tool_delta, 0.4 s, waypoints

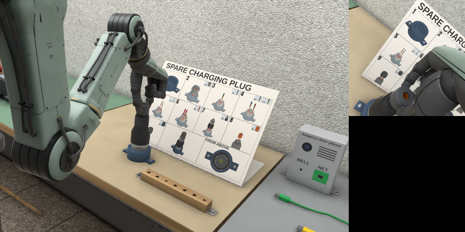R -50 330 914, 0 100 0, 57 0 82, 18, tips 14 30 148, 25 80 151, 8 54 84, -13 51 74. Camera 504, 4 36 93, 99 -12 0

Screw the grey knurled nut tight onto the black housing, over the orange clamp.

R500500500500501499506t505495500i495505500m500500499r500500499
